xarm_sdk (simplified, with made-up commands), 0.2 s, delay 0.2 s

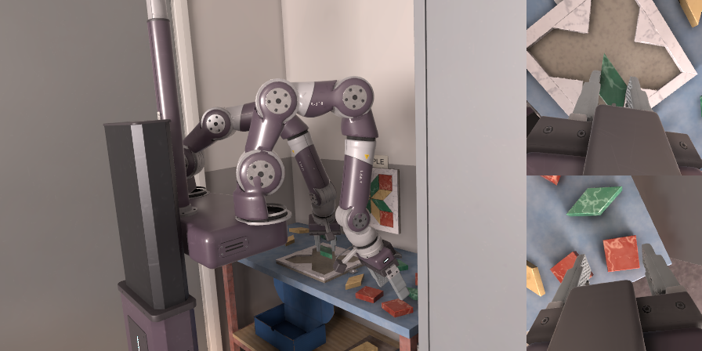R 330 -342 63, 45 -14 -88, -30 -95 0, 72. L 419 -30 71, 33 32 -89, 69 -73 -1, 37. Base. Camera -479 -927 527, 59 79 -16, 79 -61 -8
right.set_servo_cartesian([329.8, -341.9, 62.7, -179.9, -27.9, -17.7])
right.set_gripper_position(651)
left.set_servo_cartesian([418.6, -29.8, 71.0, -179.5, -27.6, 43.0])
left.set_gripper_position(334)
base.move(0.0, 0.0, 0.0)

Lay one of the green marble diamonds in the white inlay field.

right.set_servo_cartesian([328.1, -350.3, 44.8, -180.1, -27.4, -18.0])
left.set_servo_cartesian([422.3, -42.4, 47.9, -179.2, -27.2, 44.1])
left.set_gripper_position(244)
base.move(0.0, -0.1, 0.0)
